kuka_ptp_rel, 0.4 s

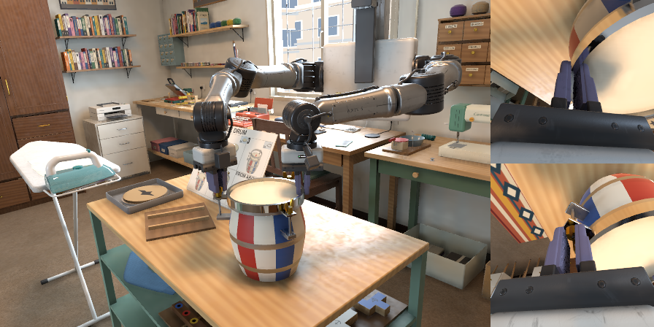R joints 98 19 -120 46 -65 76 141, 710 -241 225, 0 0 -100, -87 49 0, 11. L joints 87 -2 -93 50 90 -86 -107, 636 -45 215, -1 0 -100, 35 -94 0, 8. Torso joints 395. Base. Camera 1431 232 536, -84 -46 -29, -46 89 -7

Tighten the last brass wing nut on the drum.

R: PTP_REL {A1 -0.89, A2 0.58, A3 2.90, A4 0.05, A5 -2.60, A6 1.04, A7 -28.60}
R: GRIP(45.5)
L: GRIP(0.1)
